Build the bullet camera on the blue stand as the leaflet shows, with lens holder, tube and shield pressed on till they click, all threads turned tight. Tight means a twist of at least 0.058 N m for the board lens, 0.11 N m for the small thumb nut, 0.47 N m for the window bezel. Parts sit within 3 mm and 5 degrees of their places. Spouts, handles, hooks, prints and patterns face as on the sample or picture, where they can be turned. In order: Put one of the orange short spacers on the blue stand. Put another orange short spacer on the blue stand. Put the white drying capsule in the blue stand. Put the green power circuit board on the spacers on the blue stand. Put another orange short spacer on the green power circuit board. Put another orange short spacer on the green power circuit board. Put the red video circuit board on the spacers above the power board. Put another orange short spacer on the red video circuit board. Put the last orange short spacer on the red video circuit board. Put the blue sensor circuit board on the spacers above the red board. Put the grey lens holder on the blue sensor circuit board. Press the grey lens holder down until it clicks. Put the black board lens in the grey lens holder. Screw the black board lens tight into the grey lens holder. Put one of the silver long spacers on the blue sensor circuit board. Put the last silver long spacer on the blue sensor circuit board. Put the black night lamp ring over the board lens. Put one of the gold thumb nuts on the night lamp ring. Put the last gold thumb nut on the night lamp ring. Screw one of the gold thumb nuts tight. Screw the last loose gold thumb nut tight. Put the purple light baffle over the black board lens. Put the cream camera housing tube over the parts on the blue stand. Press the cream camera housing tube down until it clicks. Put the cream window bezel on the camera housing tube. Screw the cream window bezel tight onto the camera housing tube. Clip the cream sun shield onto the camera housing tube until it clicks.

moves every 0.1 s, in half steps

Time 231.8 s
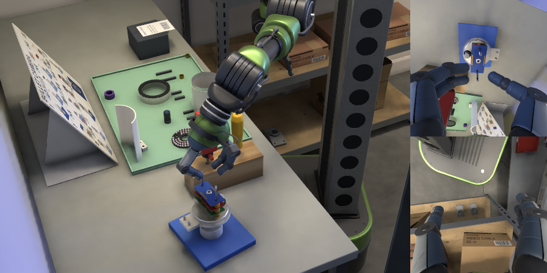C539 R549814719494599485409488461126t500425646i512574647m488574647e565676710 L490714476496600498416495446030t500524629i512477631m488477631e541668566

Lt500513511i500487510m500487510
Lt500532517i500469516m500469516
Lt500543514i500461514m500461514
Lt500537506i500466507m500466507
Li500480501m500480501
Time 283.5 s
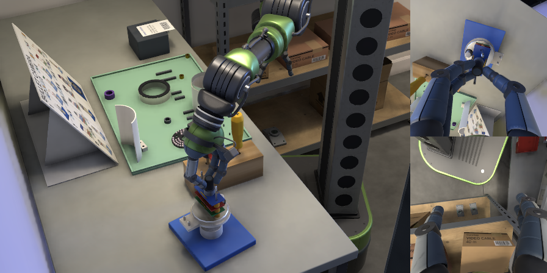C539 R549814719494599485409488461126t500425646i512574647m488574647e565676710 L489717476503600503421504439011t500514646i512485647m488487647e538666564

L501498504500644500500t500497498
L501498504499624504500t500499500i500501500
L500498502499582504500t500501501i500500501m500500501
L500496500499506504500t500502501i500499501m500498501
L502496500500434500500t500503500i500497500m500496500
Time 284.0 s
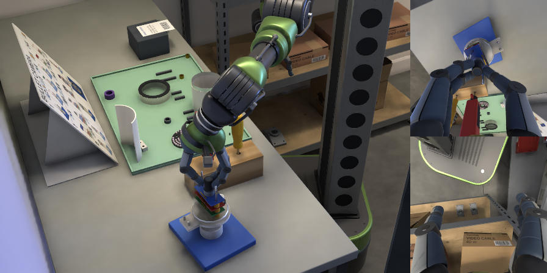C539 R549814719494599485409488461126t500425646i512574647m488574647e565676710 L489717476503600501400503492013t500516646i512484648m488486647e538663556

L502496500500380500500t500505500i500496500m500495500
L504496501498356500500t500503500i500499499m500498500
L502496499498376501500t500496499i500505499m500503500
L500496498495418503500t500493498i500507498m500505499
L498498500498488501500t500494500i500506500m500505500
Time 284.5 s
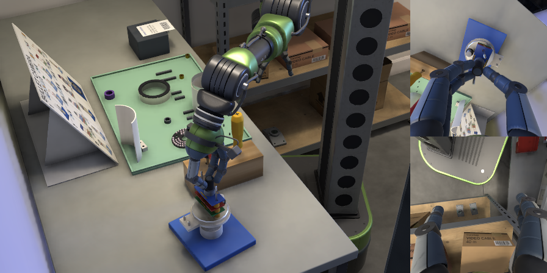C539 R549814719494599485409488461126t500425646i512574647m488574647e565676710 L489717476502600503435504424012t500515645i512485647m488487647e538667564

L498498501500558500500t500499499i500502499m500501499
L500498502500612500500t500498499m500501499
L501498504500642502500t500496498i500505498m500503499
L501498504499630504500t500498500i500502500m500501500
L501496504499592504500t500500501i500500501m500500501
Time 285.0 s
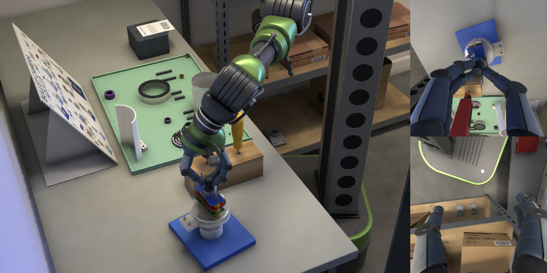C539 R549814719494599485409488461126t500425646i512574647m488574647e565676710 L489718476504600501402504480011t500515645i512486647m488488646e538664558

L500496502500524502500t500502501i500498501m500498501
L502496500500446500500t500503500i500497500m500496500
L502496499500390500500t500504500i500496500m500495500
L504496501500360502500t500504500i500496500m500494500
L502494500497370503500t500498499i500503499m500501500
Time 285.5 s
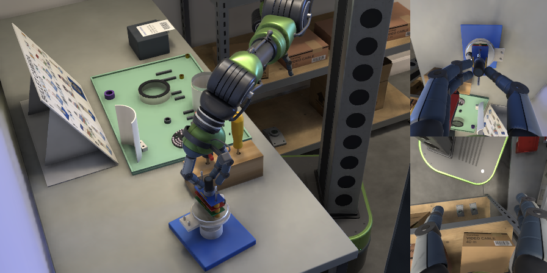C539 R549814719494599485409488461126t500425646i512574647m488574647e565676710 L490717476504600503417505444021t500519646i512481647m488482647e538665561

L500496500497408503500t500494498i500506498m500505499
L498498500498470501500t500494500i500507499m500505500
L498498500498544500500i500505500m500505500
L500498502500602500500t500499500i500501500m500500499
L501498504500638500500t500499498i500502498m500500499
